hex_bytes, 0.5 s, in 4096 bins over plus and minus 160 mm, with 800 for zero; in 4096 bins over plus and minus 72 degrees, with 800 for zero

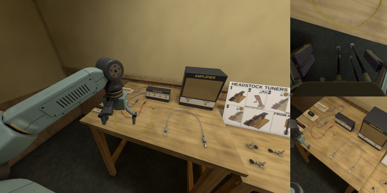R -116 332 320, 0 100 0, 100 0 -7, 120. Base. Camera 464, 0 52 86, 100 0 0

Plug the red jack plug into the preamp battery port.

800800800800800800001D4F8C07FE
